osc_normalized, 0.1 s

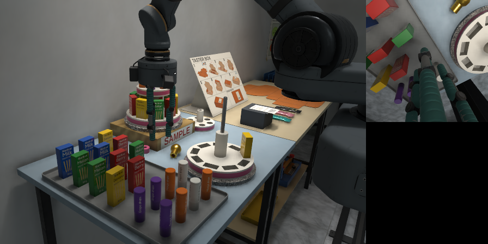R 580 -1 143, -2 -1 -100, 17 -99 0, 42. Base. Camera 103 573 447, 53 -77 -34, -82 -58 4

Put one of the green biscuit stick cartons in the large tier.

[0.117, 0.049, -0.008, 0.004, -0.003, -0.050, 0.34, 0.000, 0.000, 0.000]
